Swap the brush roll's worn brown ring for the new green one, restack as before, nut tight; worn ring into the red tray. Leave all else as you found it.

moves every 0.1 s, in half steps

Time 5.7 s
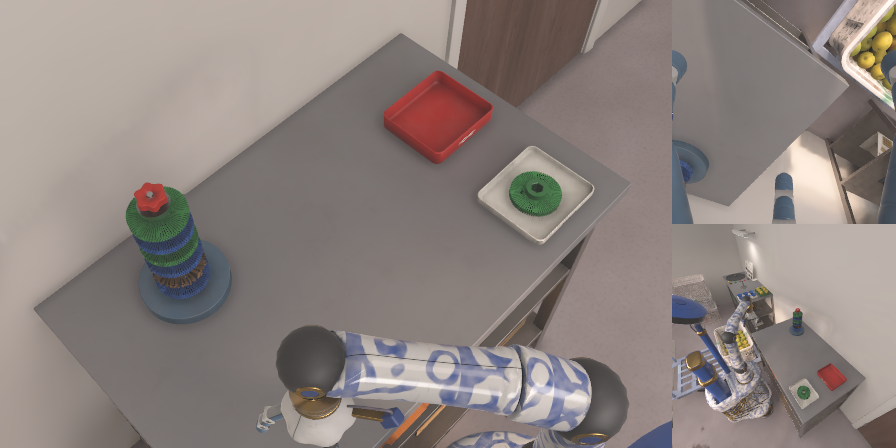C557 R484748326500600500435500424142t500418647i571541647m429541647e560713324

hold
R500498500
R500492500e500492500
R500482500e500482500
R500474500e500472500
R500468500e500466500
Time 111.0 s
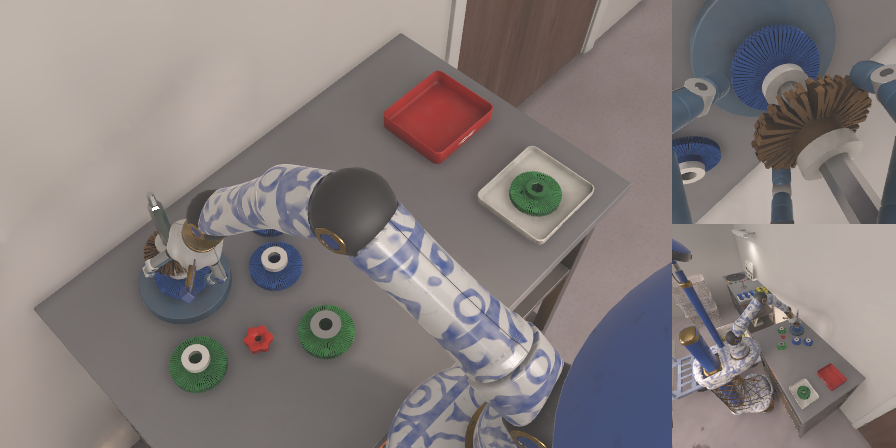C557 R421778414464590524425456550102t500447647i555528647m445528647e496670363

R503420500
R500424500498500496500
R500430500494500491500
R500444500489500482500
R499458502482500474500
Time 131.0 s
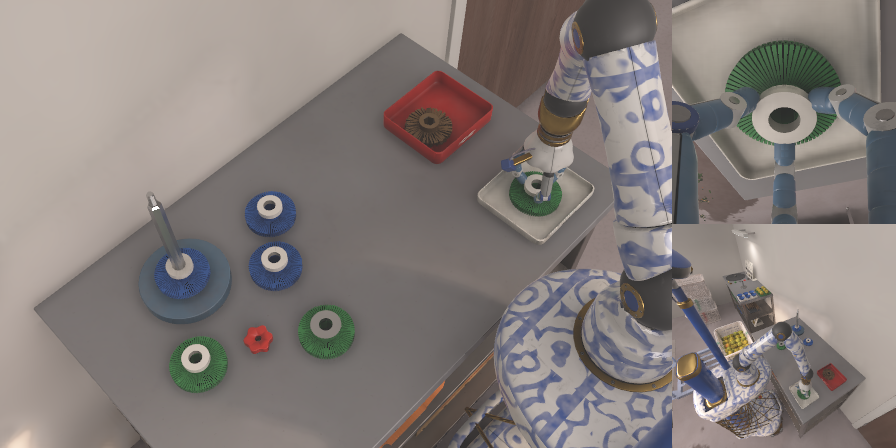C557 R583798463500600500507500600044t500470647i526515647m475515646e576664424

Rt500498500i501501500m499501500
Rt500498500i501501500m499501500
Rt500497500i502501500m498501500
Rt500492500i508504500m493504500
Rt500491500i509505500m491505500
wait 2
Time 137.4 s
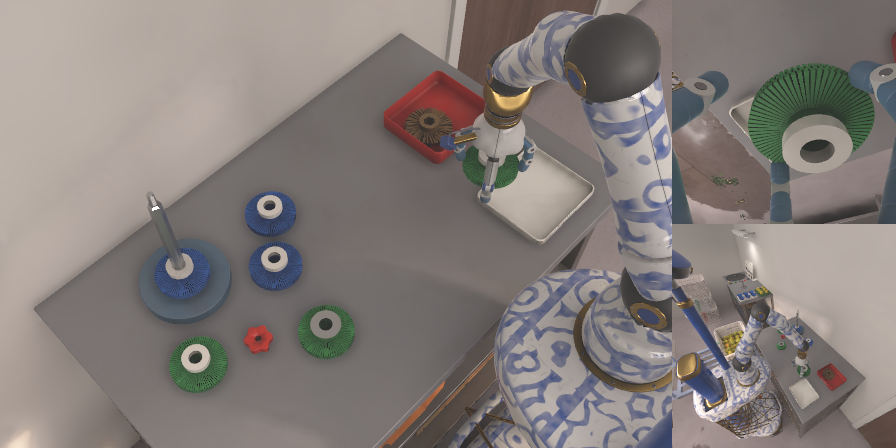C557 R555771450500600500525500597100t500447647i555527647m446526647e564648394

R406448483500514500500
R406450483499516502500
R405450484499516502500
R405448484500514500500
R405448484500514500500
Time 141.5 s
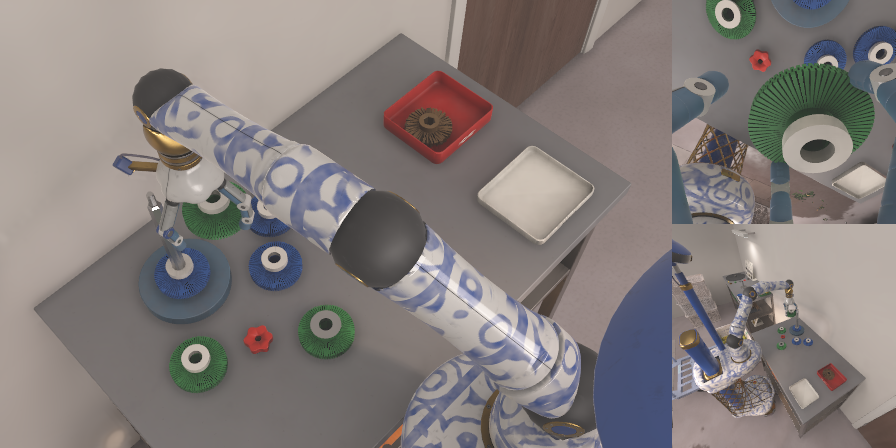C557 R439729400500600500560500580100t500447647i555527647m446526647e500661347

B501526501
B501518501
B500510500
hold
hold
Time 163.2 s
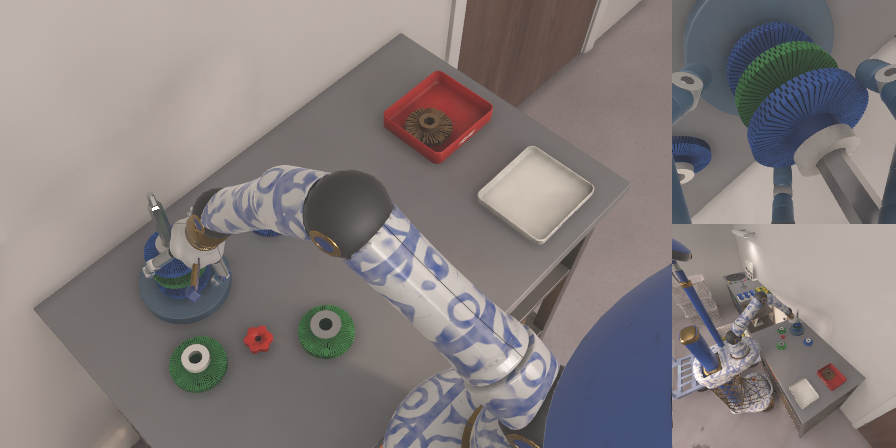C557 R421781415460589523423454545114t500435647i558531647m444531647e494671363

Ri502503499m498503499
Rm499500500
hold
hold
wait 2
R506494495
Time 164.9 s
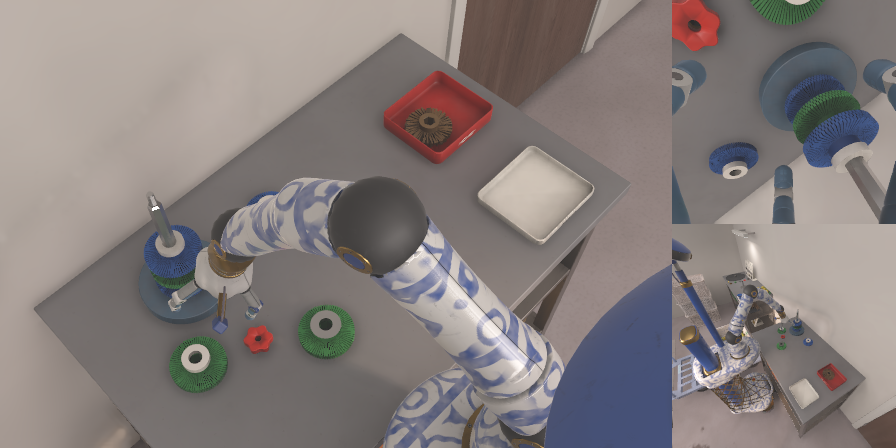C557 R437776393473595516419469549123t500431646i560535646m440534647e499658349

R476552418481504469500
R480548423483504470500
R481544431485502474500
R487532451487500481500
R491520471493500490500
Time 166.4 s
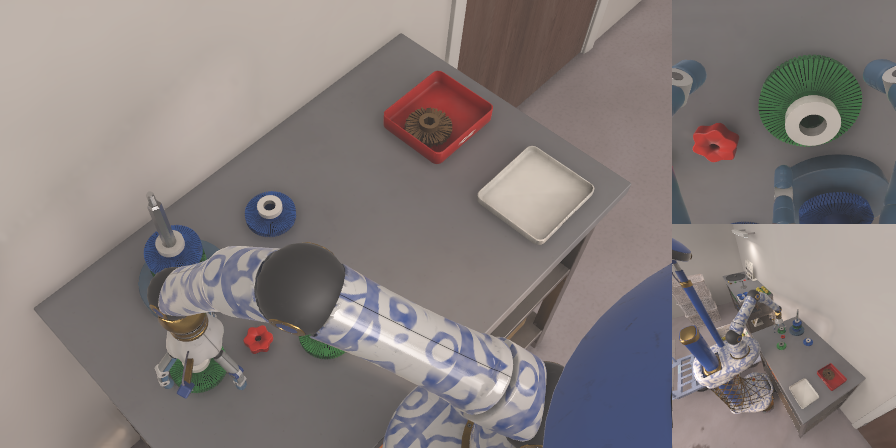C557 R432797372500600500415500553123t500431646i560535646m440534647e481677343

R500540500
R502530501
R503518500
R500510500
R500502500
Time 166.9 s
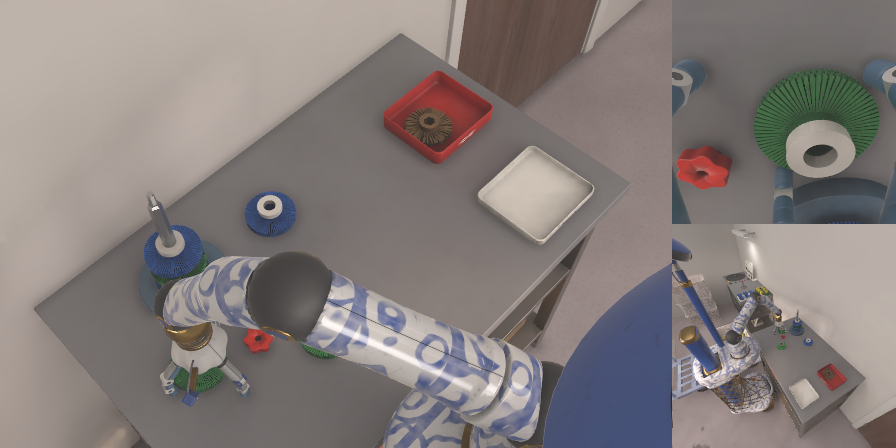C557 R432804372500600500415500553123t500431646i560535646m440534647e478681344

hold
hold
hold
R501498498t500506500i494496500m505498500
Rt500511500i490494500m510495500
Rt500504501i495497501m504498501
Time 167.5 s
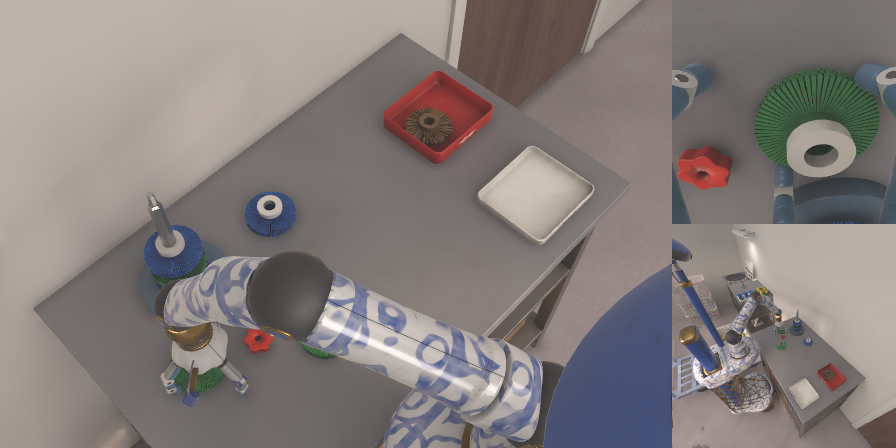C557 R432804372500600500415500553110t500438647i555531646m445532647e478681343

Rt500505501i493496502m507496501
Rt500505501i489494502m511494502
Rm511494501
Rt500506500i488495501m512495501
Ri488496500
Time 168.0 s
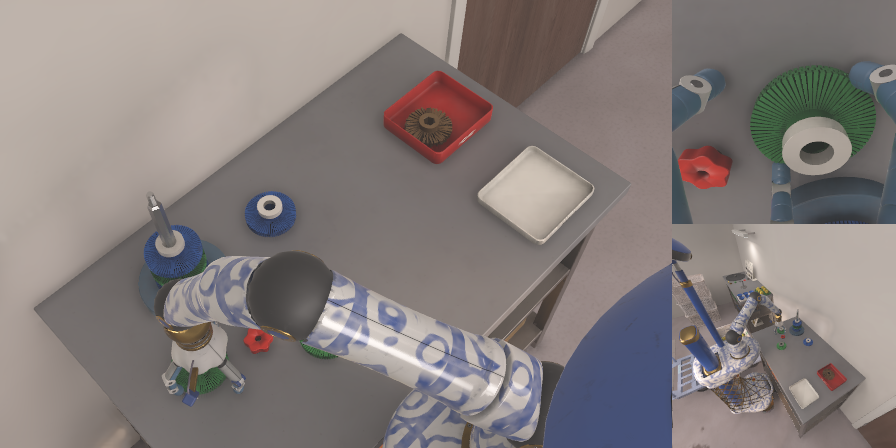C557 R432804372500600500415500553103t500445648i554528647m445528648e478681344

hold
hold
Rm512497500
hold
hold
R500492500
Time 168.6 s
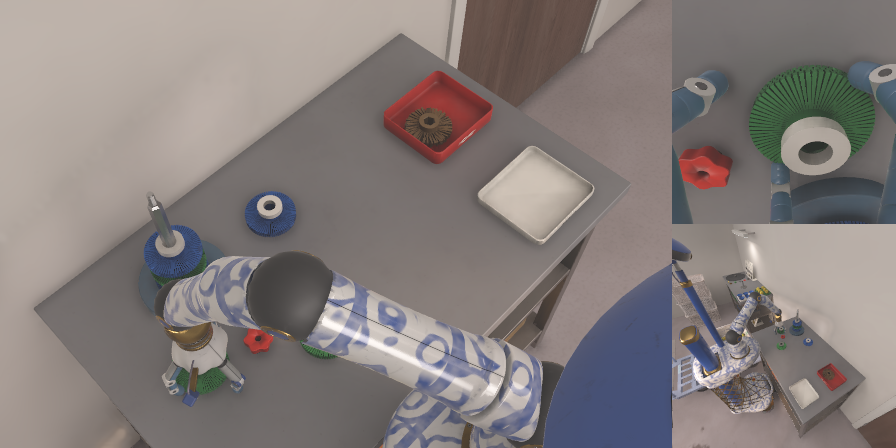C557 R432804372500600500415500553101t500446647i554527647m445527647e478681343

R500478500
R499454502
R499432504
R500412507
R497400510
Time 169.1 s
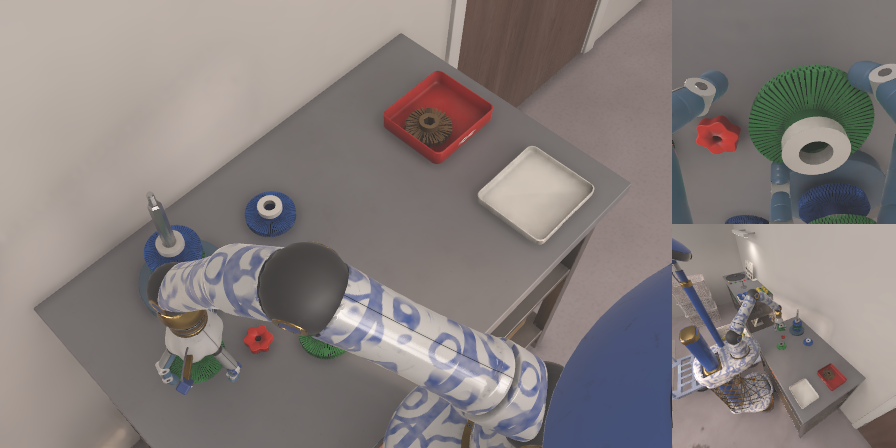C557 R432790373500600500415500553101t500446647i554527647m445527647e483673342

R495394516
R495392521500498500500
R494390525
R494388525
R494388525498498499500
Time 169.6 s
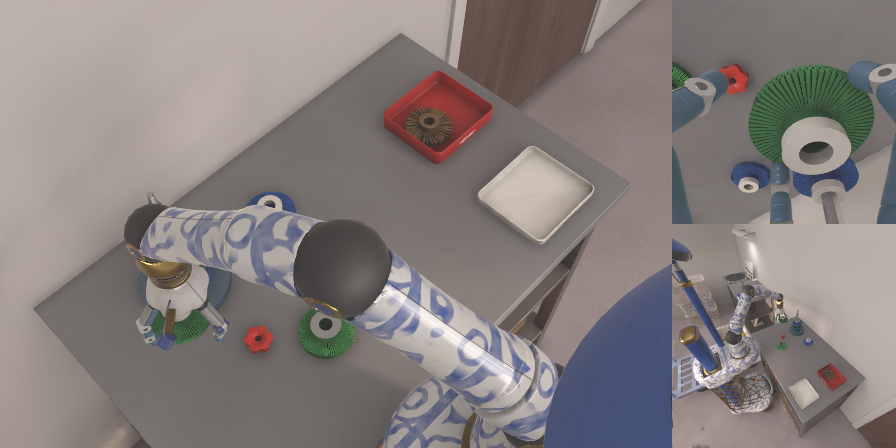C557 R431761378499600500415499553101t500446647i554527647m445527647e493661341

R494390525
R493396530
R490404537501498498500
R484420555
R480440575
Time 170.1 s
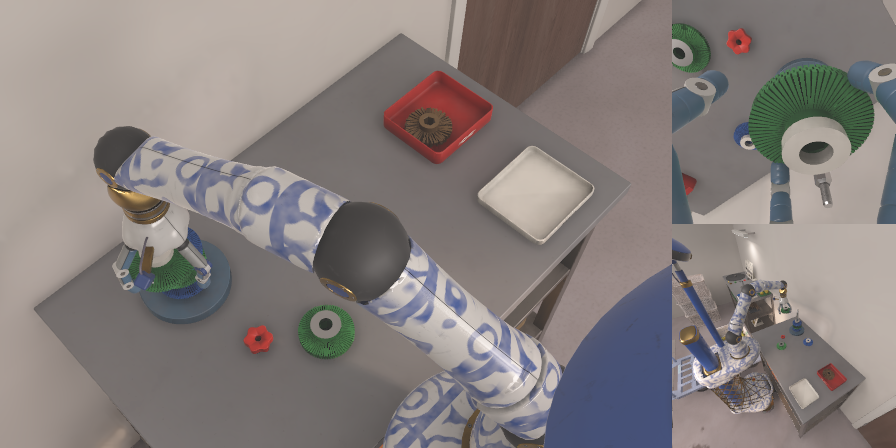C557 R428734388500600500414500551101t500446647i554527647m446527647e496660345

R478466588
R476484594
R476496587
R479504576
R487508555500500503500
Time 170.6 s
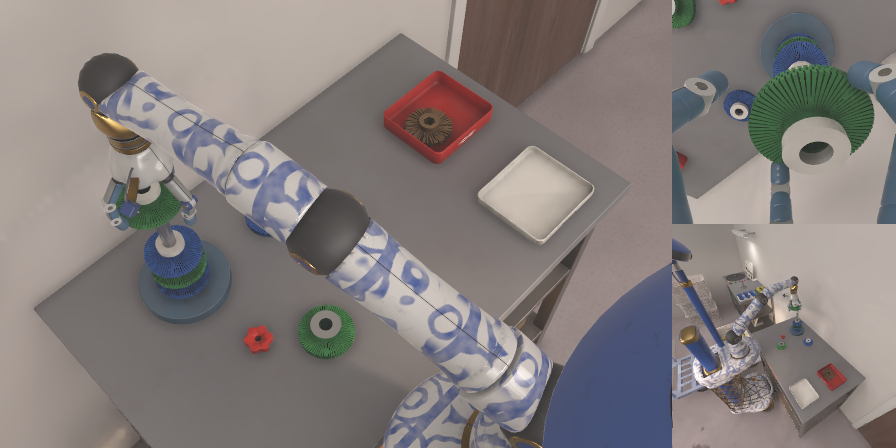C557 R422729410500600500414500551101t500446647i554527647m446527647e487680363

R493508532502500504500
R498502513502500504500
R498502503
hold
hold
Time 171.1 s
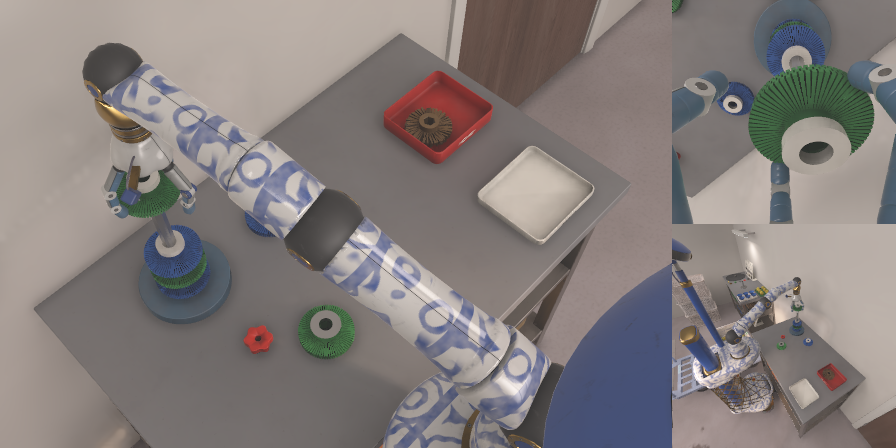C557 R421730414498600501414498551101t500446647i554527647m446527647e487685367

R500498500
R500500500
R499504502
R499510502
R499520502500498497500
R498524499
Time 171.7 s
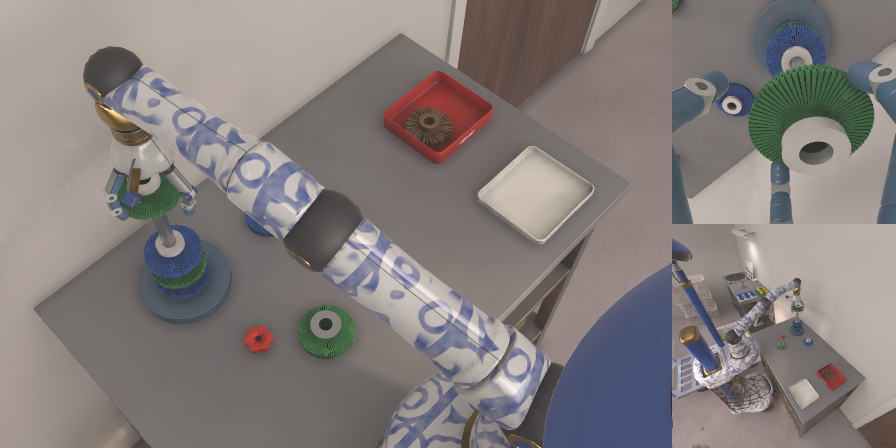C557 R421733414499600501414499550101t500446647i554527647m446527647e486686367

R497528500498500499500
R500524500
R502520501
R500516500
R500514500
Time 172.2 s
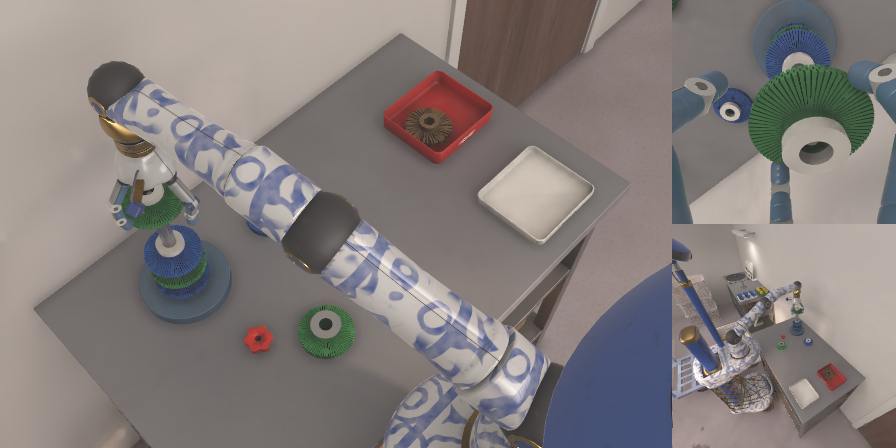C557 R421739414500600500414500551101t500446647i554527647m446527647e486686366

R500512500
R500508500
R500506500
hold
hold
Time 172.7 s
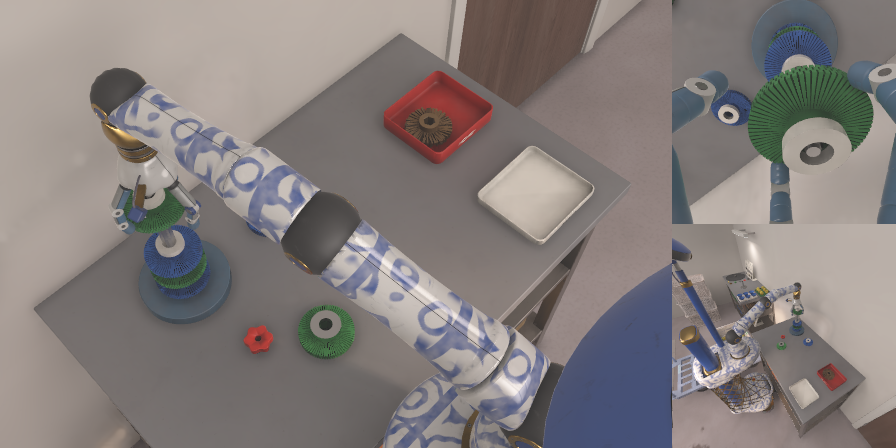C557 R421741414500600500414500551101t500446647i554527647m445527647e486685366

hold
R500506500
R501514498
R503524500502500504500
R503530500506500509500e507460473
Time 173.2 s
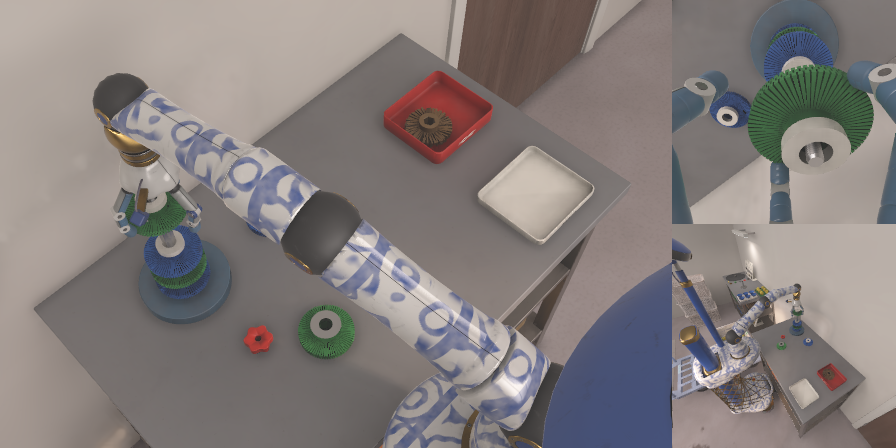C557 R421745414499600500414499551101t500446647i554527647m445527647e486683365

R501530498511500518500
R502528497515500526500
R505526496517500530500
R505528496517500530500
R502530497519500529500
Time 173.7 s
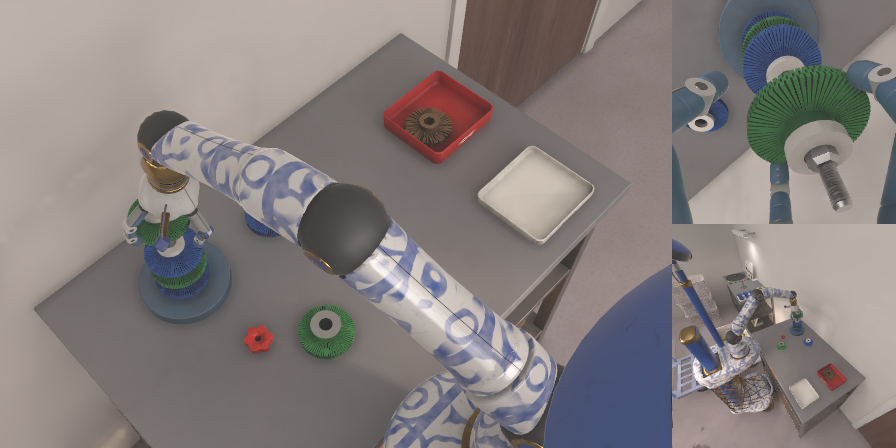C557 R421753414477596513417474549100t500446647i554526647m445526647e493667355

R504530498517500527500
R503538500513500522500
R502546501510500517500
R500552503506500509500
R500550503
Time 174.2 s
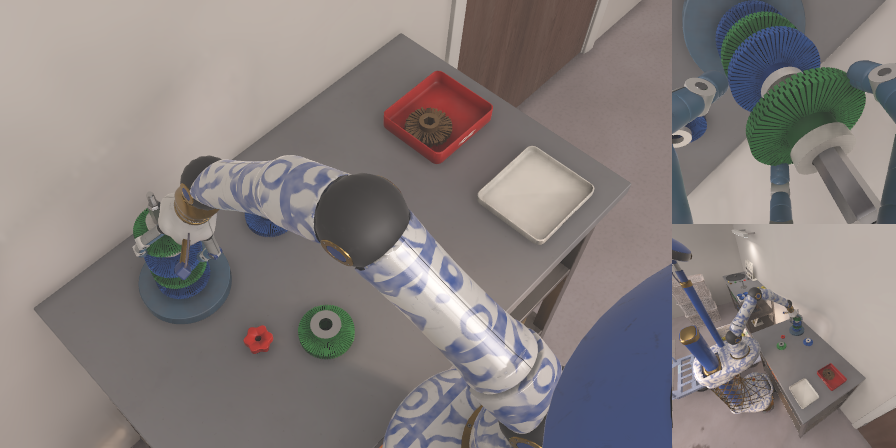C557 R421764415461589523423454545100t500446647i554526647m446527647e497664356

R500540503
R502526501
R500516500
R500508500
R500504500
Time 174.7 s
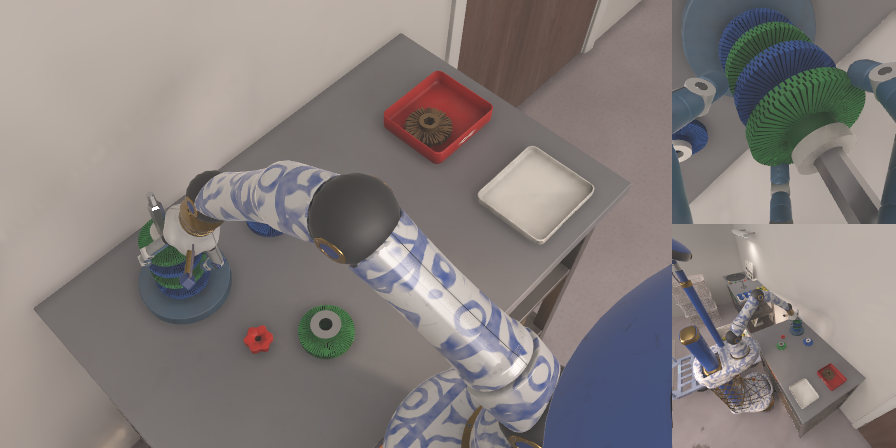C557 R421771415460589523423454545100t500446647i555526647m446526647e495666358

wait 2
R499502502500500500500i489497501m510498501
Rt500496500i493500501m506500501
Rt500490500i500504501m499504501
Rt500486499i505507500m495507500
Rt500488499i505507499m494507499
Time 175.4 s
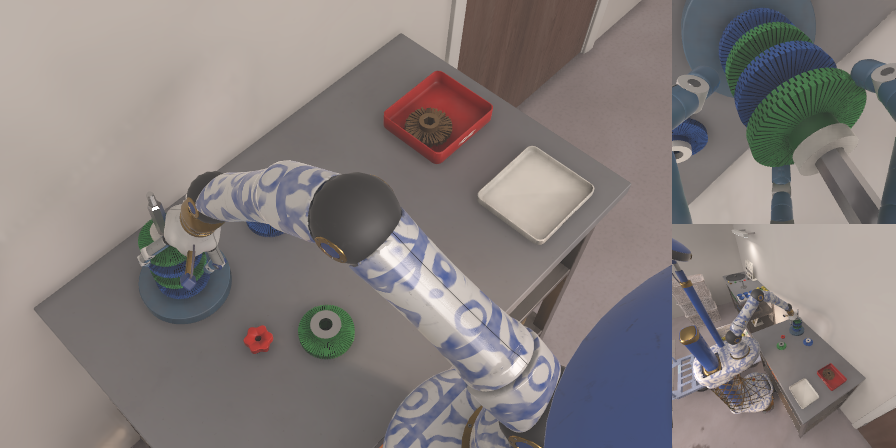C557 R421771415460589523424454545110t500438647i557530647m445530648e496667358

Ri504507499m495505499
Ri502503499
Ri500501500m499501500
hold
hold
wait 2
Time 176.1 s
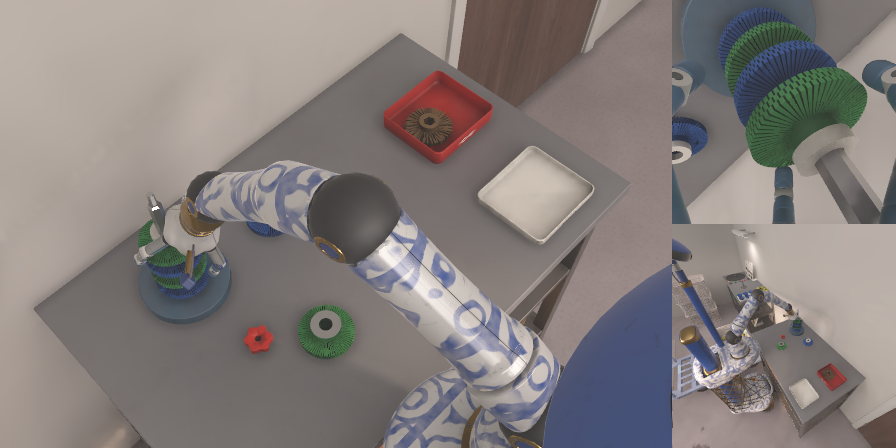C557 R421771415460589523424454545123t500431647i560535646m440535647e495667358

R509494494
R518486489
R538474478
R554464470
R564458467
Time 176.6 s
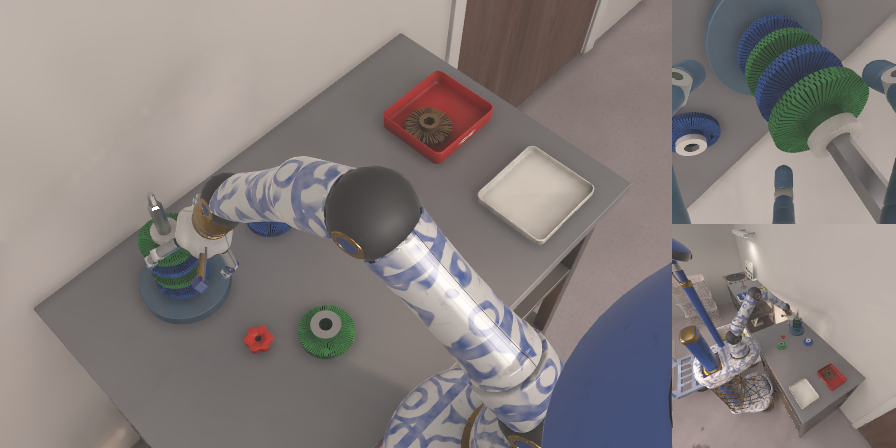C557 R428766411460588524424453545123t500431647i560535646m440535647e502659355

R566462471500500497500
R560484497496500492500
R553508529491502486500
R545534563487502481500
R539550581487502478500
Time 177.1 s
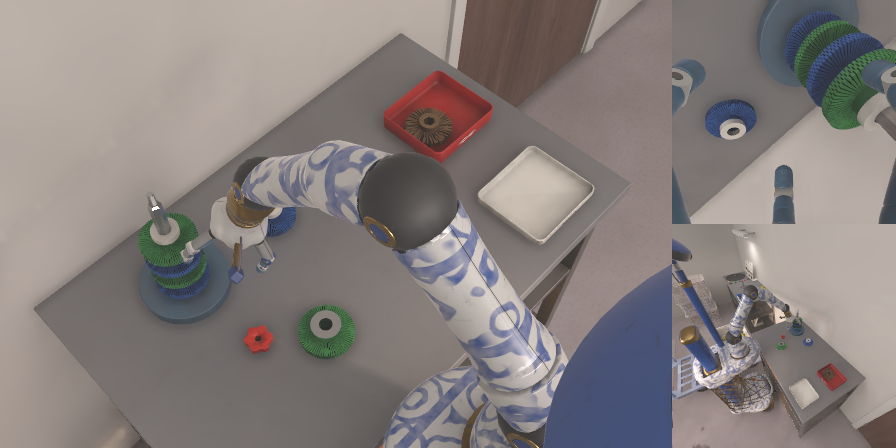C557 R443765414468593519420462548123t500431647i560535646m440535647e508656357

R538558590485502477500
R538558590487502478500e463574564
R540558591487502478500
R536558589487504478500
R536556586488504479500
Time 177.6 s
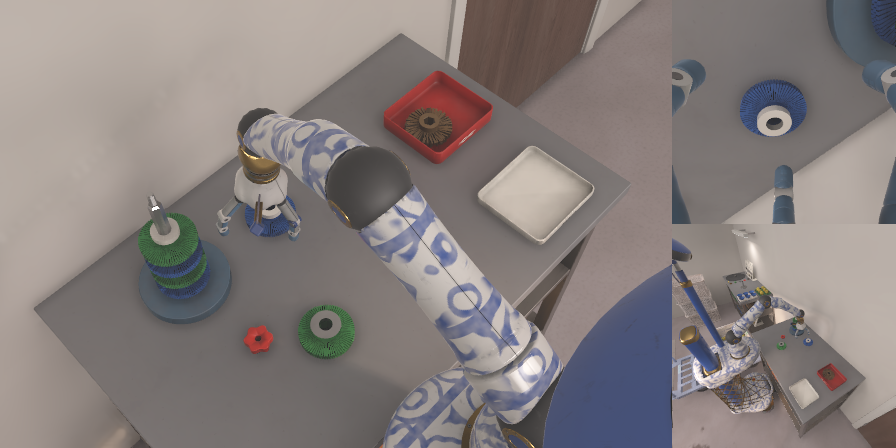C557 R453779435487599507416485552123t500431647i560535646m440535647e499677375

R532550578489502482500
R523536557492502487500
R514522535498502493500
R507508515500500497500
hold
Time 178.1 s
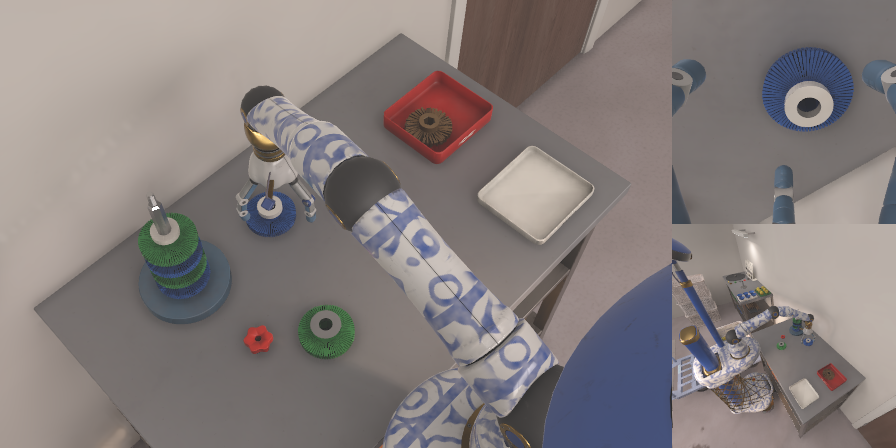C557 R460789450500600499416500555123t500431647i560535647m440535647e498695386

hold
hold
hold
R499504502
R499512502
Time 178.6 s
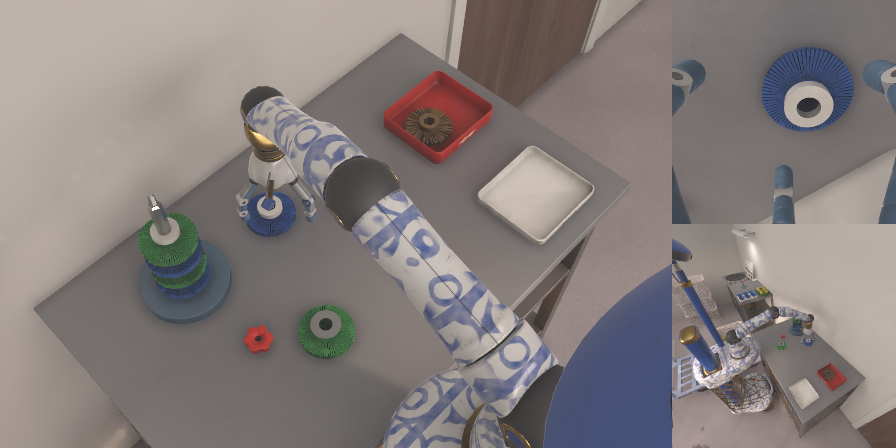C557 R460790450500600499416500554123t500431647i560535647m440535647e498696386

R500528500
R500540500
R501548498
R500546500
R500540500
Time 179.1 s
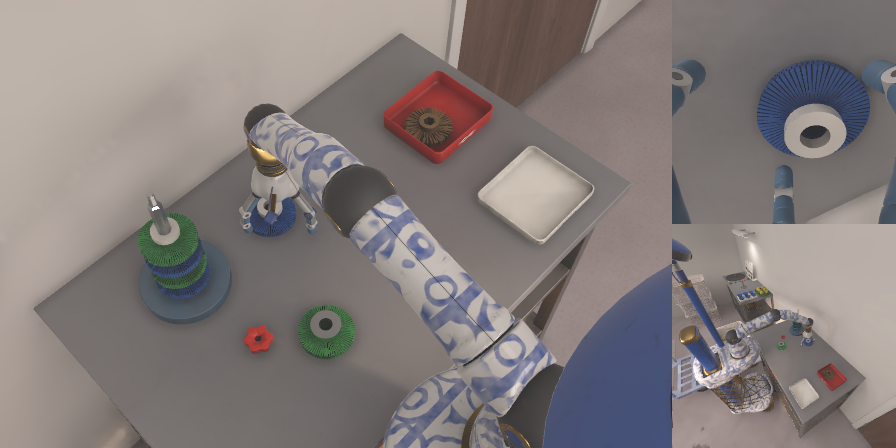C557 R460801450500600499416500554123t500431647i560535647m440535647e497702388

R500530500
R500518500
R500508500
hold
hold
hold
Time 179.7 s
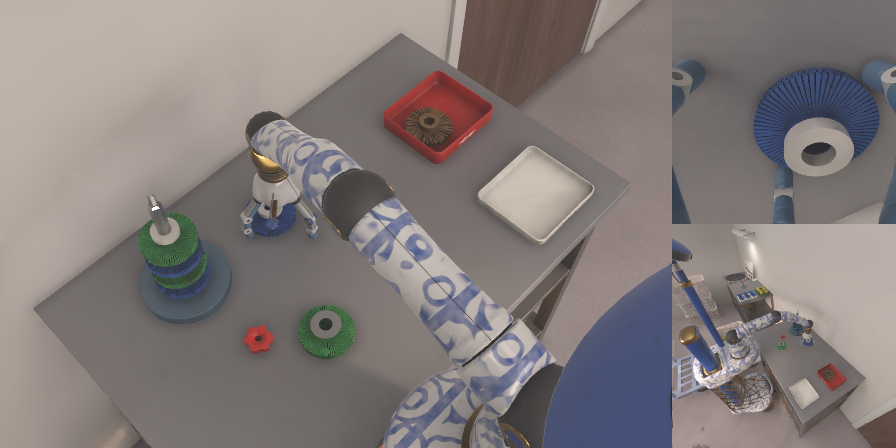C557 R460804450500600500416500554123t500431647i560535647m440535647e497705388

R501498498t500506500i495497500m504498500
Rt500511500i491494500m509495500
R501498498t500507500i499499500m502499500
R501500498t500502501i496498501m504498501
Rt500502501i492496502m508496502
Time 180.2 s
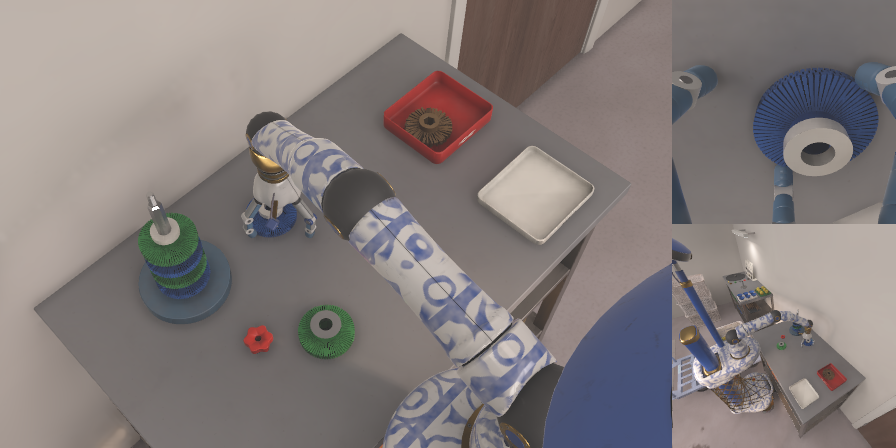C557 R460804450500600500416500554111t500438647i555532647m444532647e497704388

Rt500505500i488494501m511494501
R499500502t500505500
Rt500506500i488495500m512495500
R500500500
Ri488496500
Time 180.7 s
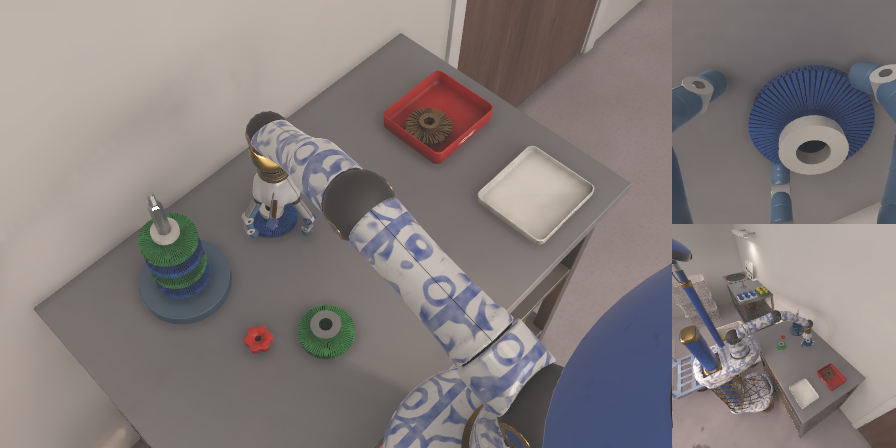C557 R460804450500600500416500554102t500446647i554528647m445527647e497705388

hold
hold
hold
hold
R500492500
R500482500
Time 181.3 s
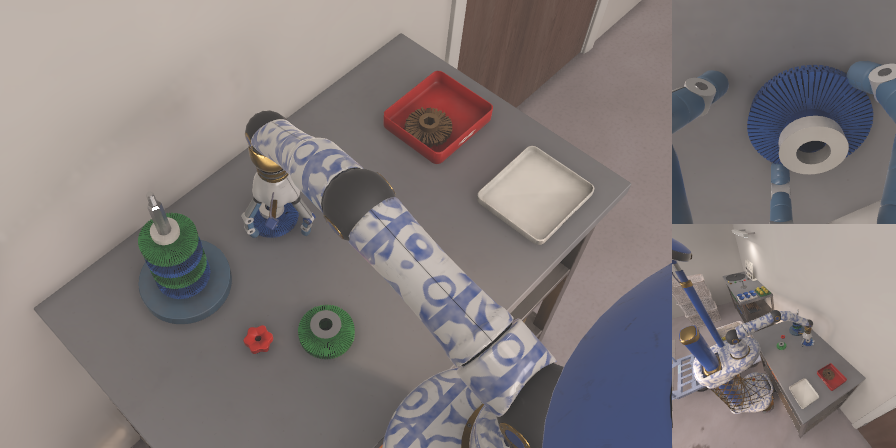C557 R460804450500600500416500554101t500447647i554527647m445527647e497704388

R500460500
R500438497
R495422494
R490412490
R482406484
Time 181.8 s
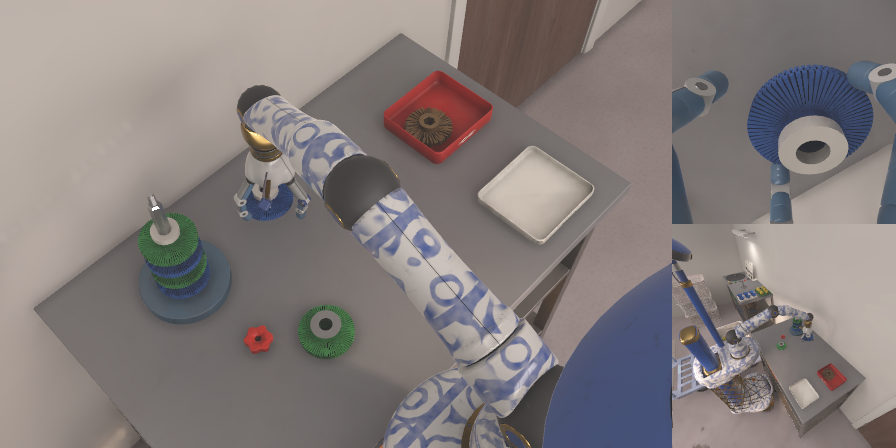C557 R458785449500600500416500554101t500447647i554527647m445527647e498693385

R477402478
R473400475
R472402474500498500500
R472402474
R470400473
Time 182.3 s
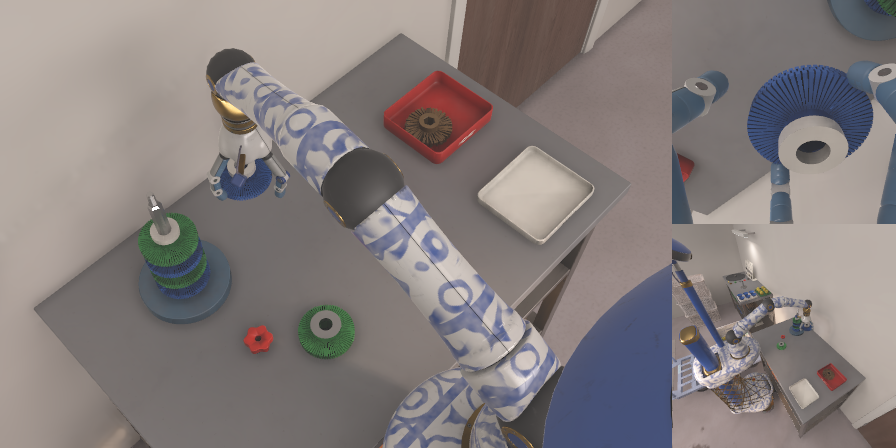C557 R451758442499600500415499553101t500447647i554527647m445527647e498681378

R470400473498498499500
R470404473
R464410468
R458420462
R448438452
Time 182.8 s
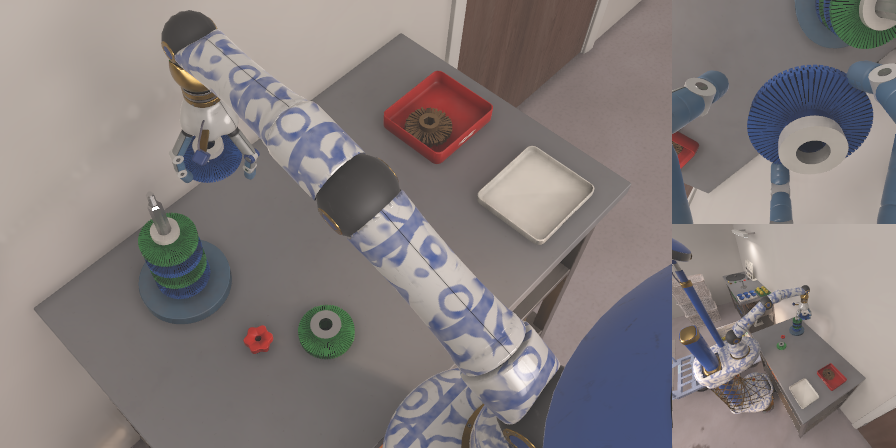C557 R441734433500600500415500553101t500447647i554527647m445527647e497678374

R440456443
R435474440
R435488440500498500500
R440498446500498503500
R450502453502500504500
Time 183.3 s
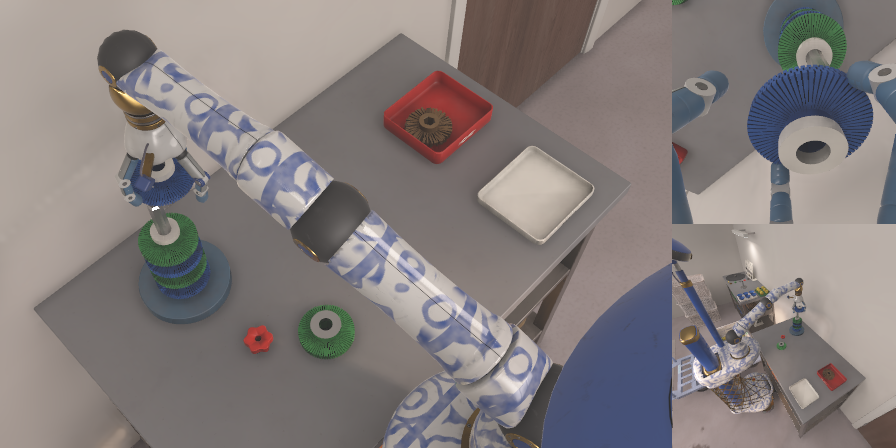C557 R425730418499600501415499552101t500447647i554527647m445527647e489685369

R467502468
R481502481500500503500
R492502491
R498498496
hold
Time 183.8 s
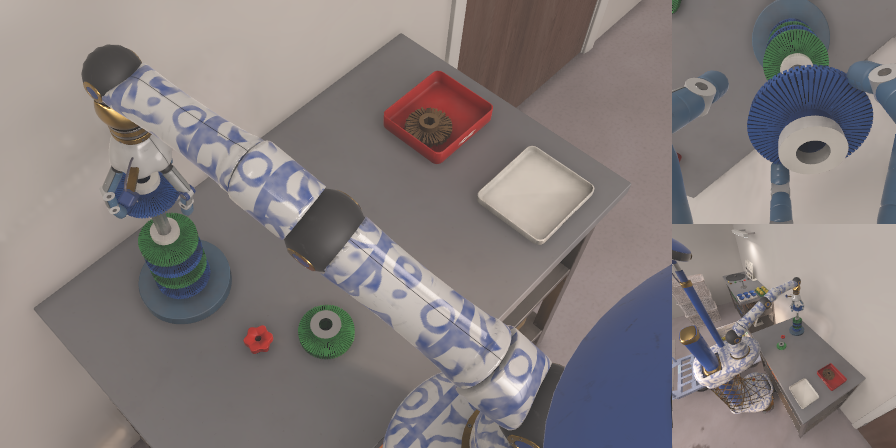C557 R421730414498600501415498552101t500447647i554527647m445527647e487685367

hold
hold
R500502500
R499508502
R499518502500500497500
R500524500498500496500
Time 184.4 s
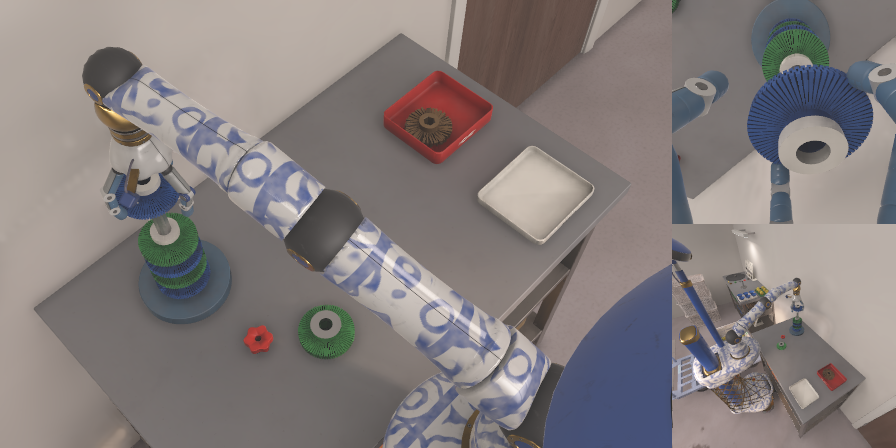C557 R421731414498600501415498552101t500447647i554527647m445527647e486686367

R500526500
R500526500498500499500
R500522500
R499518502
R500514500
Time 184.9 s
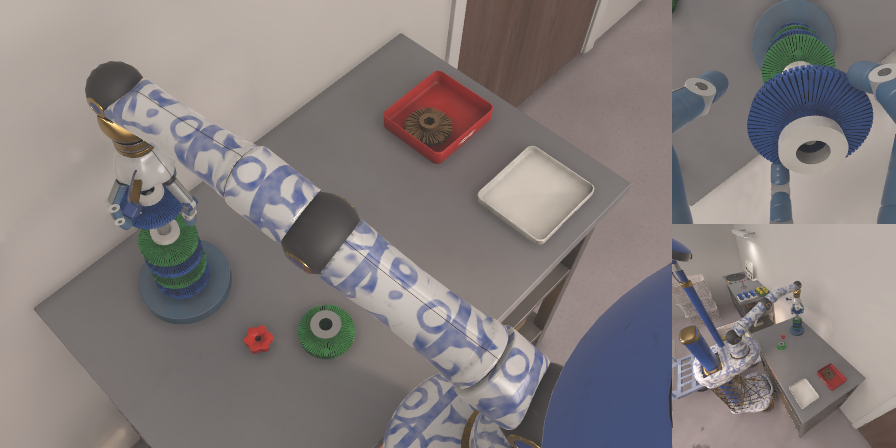C557 R421738414500600500415500552101t500447647i554527647m445527647e486687367

R501512498
R500510500
R500506500
hold
hold
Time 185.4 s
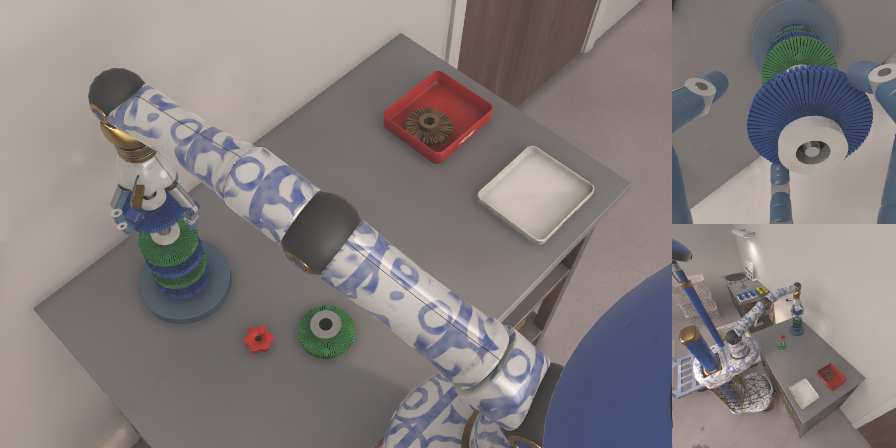C557 R421741414500600500415500552101t500447647i554527647m445527647e486686366

hold
R500508500
R500518500
R500532500
R502542501e494496488
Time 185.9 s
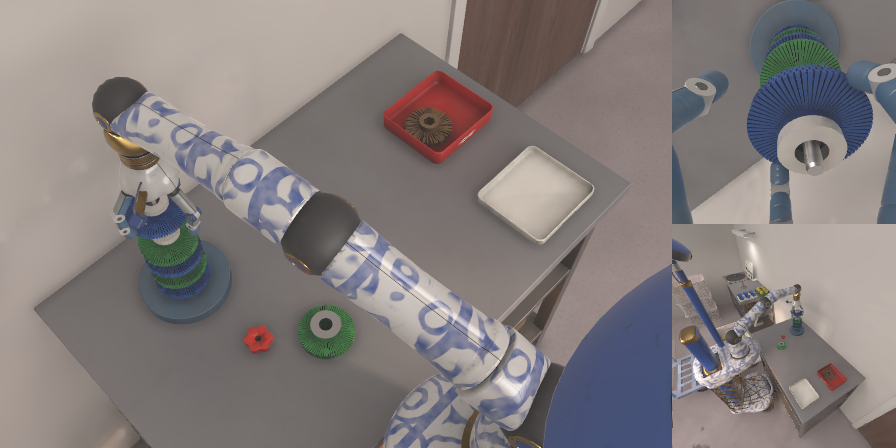C557 R421747414500600500415500552101t500447647i554526647m445527647e486686366

R502548501e494498488
R501546498
R501536498
R500526500
R500516500
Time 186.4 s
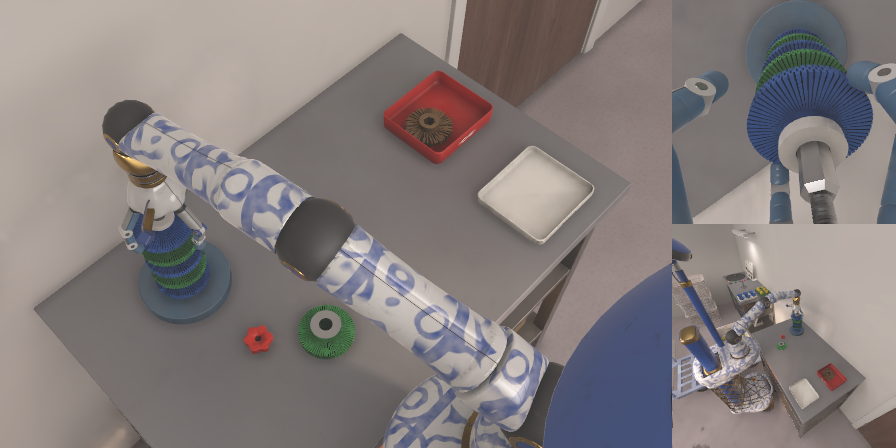C557 R421757414500600500415500552101t500447647i554526647m445527647e484686364

R502510501
R500504500
hold
R500500500
hold
Rt500499500i489497501m511498501
Rt500496500i493500501m507500501
Rt500489499i501504500m500504500
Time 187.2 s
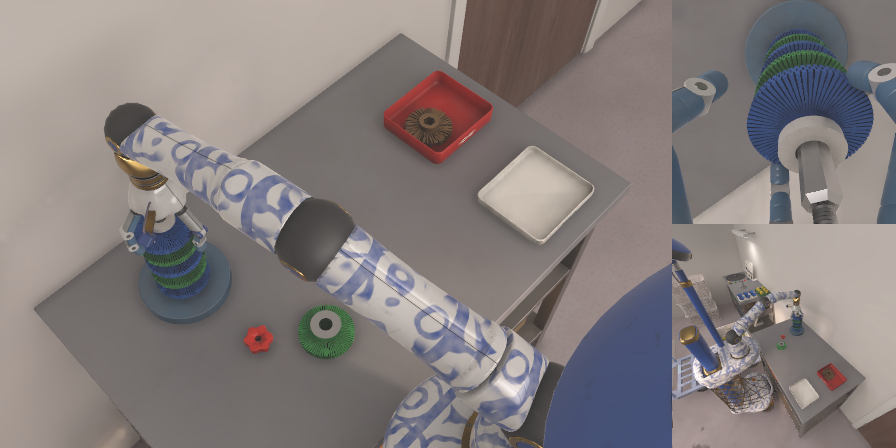C557 R421758414500600500415500552102t500446647i554526647m445527647e484686364

Rt500486499i505507499m496506499
Ri506508499m495507499
Ri505507499m496507499
Rt500498500i503503500m498503500
Rt500499500i500501500
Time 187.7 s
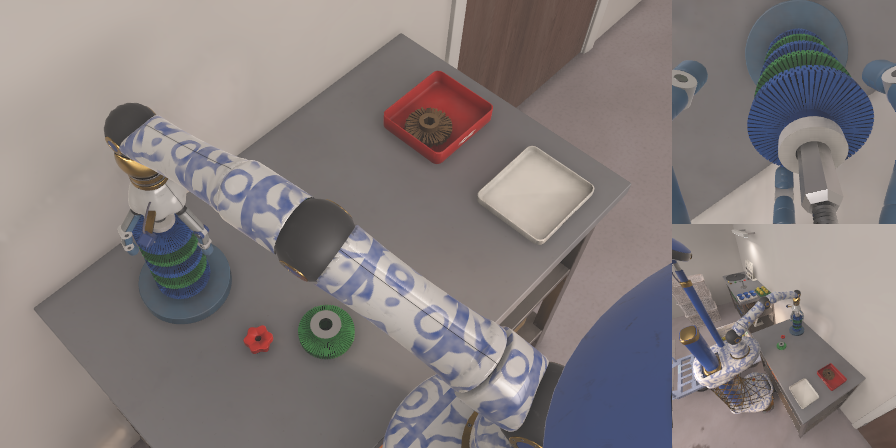C557 R421758414500600500415500552122t500432647i560535646m440535646e484686364

hold
Ri499499500
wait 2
R500490500
R500476500
R500454500
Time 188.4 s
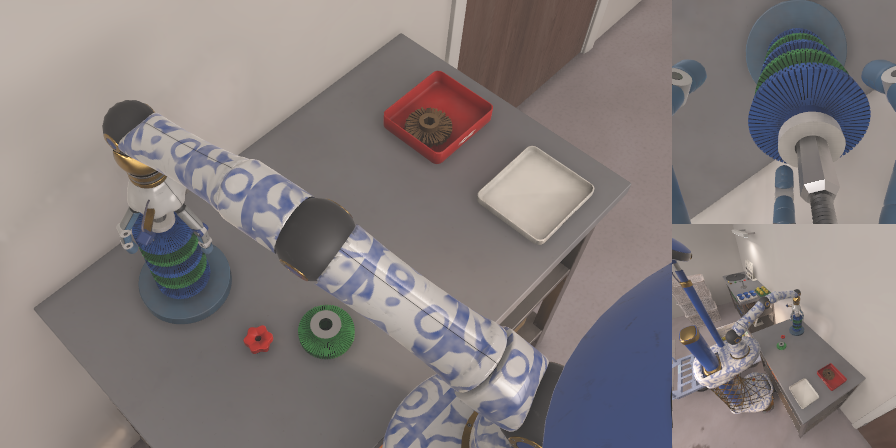C557 R421755414500600500415500552122t500431647i560534646m440535647e484686364

R503434500
R503418500
R504416498
R518430493
R538448486
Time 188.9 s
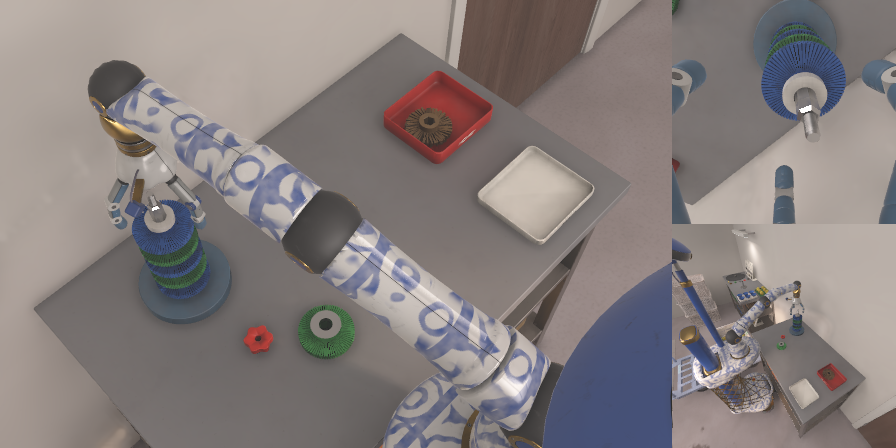C557 R421738414500600500415500552122t500431647i560534646m440535647e487682365

R566470474500502500500
R586492464
R597504460
R600514459
R592532463500502497500
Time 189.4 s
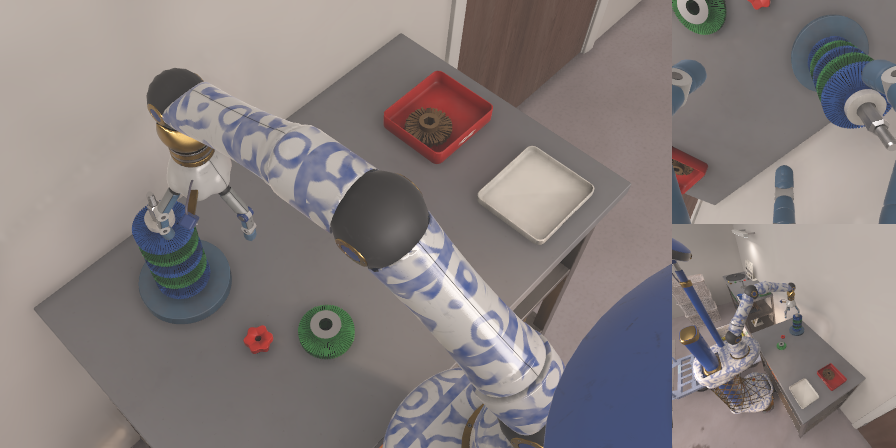C557 R444734405499600500415499553122t500431647i560534646m440535647e503656351

R579552467
R569570471
R565580473
R562584473498502499500
R559586474
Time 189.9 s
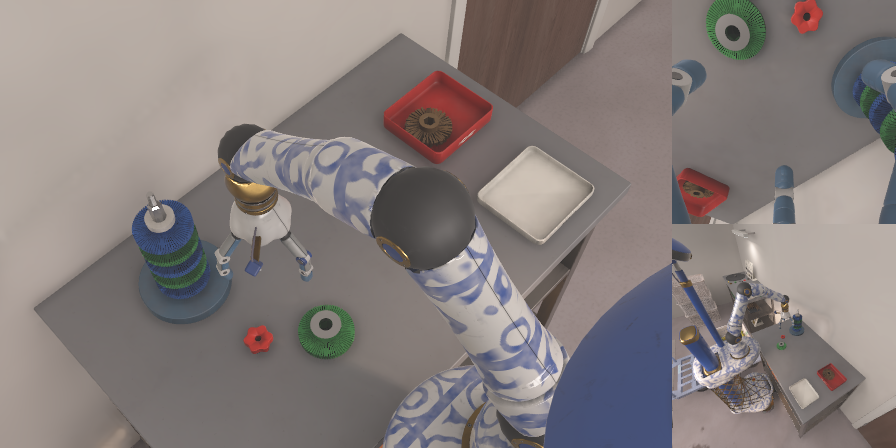C557 R463753397499600500416499554122t500431647i560534646m440535647e512649347

R559586474
R559586474
R560586472500502500500e488510509
R559586474
R556582474
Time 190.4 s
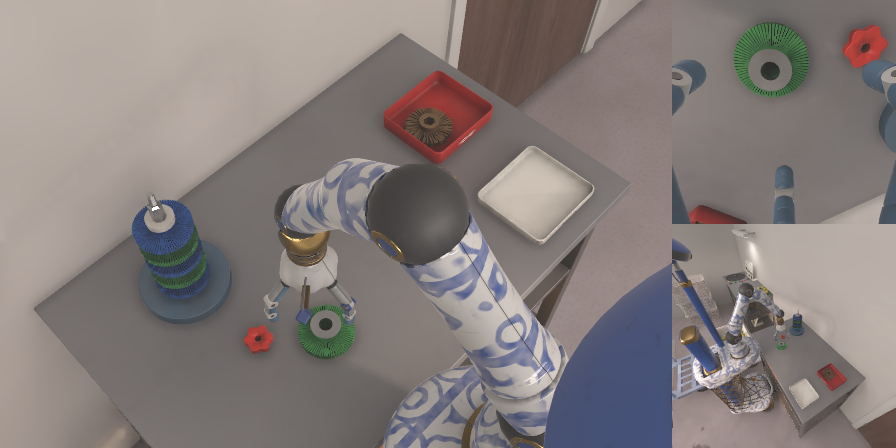C557 R479777390500600500416500555122t500431647i560534646m440535647e510651349

R551574478
R539552484
R523528492
R511512496
hold
